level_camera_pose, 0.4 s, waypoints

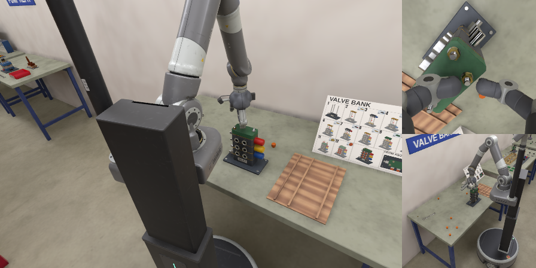R 114 647 947, 1 100 0, -2 0 100, 17, tips 0 -21 158, 30 123 159, 0 19 160, -30 122 160. Base. Camera 860, -7 59 81, 99 12 0
R529662487501600500498500600017t500500500i500500500m500500500r500500500 B500500500

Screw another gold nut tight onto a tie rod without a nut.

R528657487500600500498500600016t500500501i500501498r500502498
